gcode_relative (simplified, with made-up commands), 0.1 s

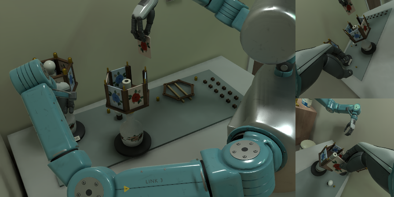R 554 -166 428, 1 7 -100, 24 97 7, 0, tips 15 40 124, 24 54 125, 6 54 125. L 579 220 354, 0 0 -100, -50 87 0, 34, tips 15 -22 124, 24 -71 125, 7 -71 125. Base. Camera 2 682 927, 43 -67 -60, -86 -51 -5

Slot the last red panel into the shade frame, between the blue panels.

T1 G91 G1 X2.3 Y9.6 Z2.4 A-0.1 B-0.2 C3.3 S0.0
T2 G91 G1 X0.0 Y0.0 Z0.0 A0.0 B0.0 C0.0 S33.9
